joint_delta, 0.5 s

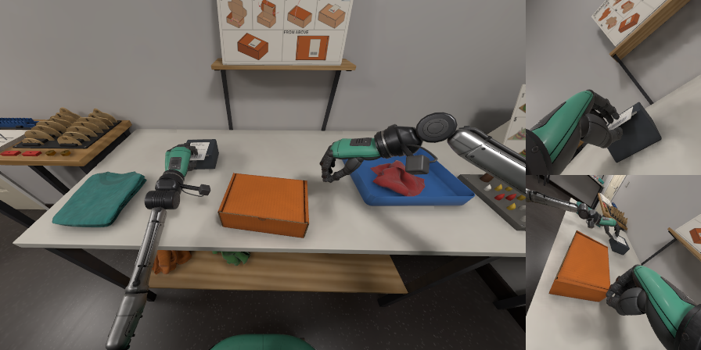R joints 54 66 -40 113 97 -60 -27, 490 -178 145, 7 15 -99, 47 87 17, 0, tips 15 44 124, 21 54 125, 4 50 125, -13 51 122, -27 53 109. L joints 16 6 2 100 4 -15 2, 660 249 81, 81 2 -59, -59 -2 -81, 15, tips 15 -32 124, 21 -62 126, 4 -62 125, -12 -62 122, -28 -64 109. Torso joints 217. Base. Head 0 35. Camera 156 0 471, 73 0 -69, 0 -100 0

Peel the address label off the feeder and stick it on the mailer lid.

Rt501504499i500498499m500498499r500500500l500500500 L500500500500500500500485t500492500i500511500m500510500r500511500l500511500 B500500500 E500500
